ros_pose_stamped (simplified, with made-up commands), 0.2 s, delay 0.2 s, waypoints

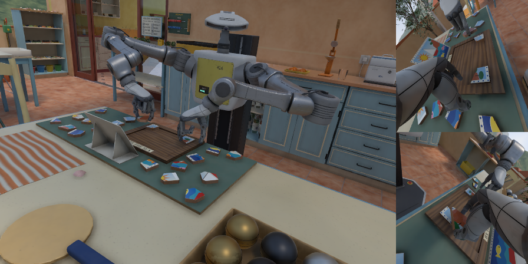R 532 -77 80, -1 1 -100, -26 97 1, 28, tips 13 19 134, 16 78 135, 7 48 68, -12 47 60. L 537 182 62, -2 2 -100, -46 89 2, 39, tips 12 -13 134, 17 -89 136, 7 -47 80, -11 -43 71. Base. Camera 1250 690 444, -77 -52 -37, -58 81 8
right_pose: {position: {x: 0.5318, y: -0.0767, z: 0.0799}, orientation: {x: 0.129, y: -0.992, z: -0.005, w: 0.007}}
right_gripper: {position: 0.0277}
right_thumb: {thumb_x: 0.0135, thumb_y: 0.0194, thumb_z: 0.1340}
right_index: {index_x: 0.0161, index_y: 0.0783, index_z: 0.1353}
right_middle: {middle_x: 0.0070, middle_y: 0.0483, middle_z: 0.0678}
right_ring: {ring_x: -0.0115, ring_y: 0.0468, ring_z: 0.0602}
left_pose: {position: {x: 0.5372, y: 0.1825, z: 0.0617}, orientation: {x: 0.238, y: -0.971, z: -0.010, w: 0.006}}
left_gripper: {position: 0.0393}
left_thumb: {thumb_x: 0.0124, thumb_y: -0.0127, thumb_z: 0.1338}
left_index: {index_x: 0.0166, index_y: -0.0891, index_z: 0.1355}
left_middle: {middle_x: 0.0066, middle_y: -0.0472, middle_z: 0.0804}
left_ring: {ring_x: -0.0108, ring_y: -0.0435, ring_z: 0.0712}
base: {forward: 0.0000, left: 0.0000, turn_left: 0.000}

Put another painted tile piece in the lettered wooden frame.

right_pose: {position: {x: 0.5343, y: -0.0152, z: 0.0802}, orientation: {x: -0.033, y: -0.999, z: -0.010, w: 0.001}}
right_gripper: {position: 0.0130}
right_thumb: {thumb_x: 0.0143, thumb_y: 0.0319, thumb_z: 0.1320}
right_index: {index_x: 0.0175, index_y: 0.0661, index_z: 0.1331}
right_middle: {middle_x: 0.0070, middle_y: 0.0480, middle_z: 0.0680}
right_ring: {ring_x: -0.0111, ring_y: 0.0463, ring_z: 0.0606}
left_pose: {position: {x: 0.5520, y: 0.2020, z: 0.0615}, orientation: {x: 0.319, y: -0.948, z: -0.003, w: 0.005}}
left_gripper: {position: 0.0395}
left_thumb: {thumb_x: 0.0125, thumb_y: -0.0126, thumb_z: 0.1338}
left_index: {index_x: 0.0166, index_y: -0.0884, index_z: 0.1355}
left_middle: {middle_x: 0.0066, middle_y: -0.0472, middle_z: 0.0805}
left_ring: {ring_x: -0.0107, ring_y: -0.0436, ring_z: 0.0708}
base: {forward: 0.0000, left: -0.0001, turn_left: 0.001}
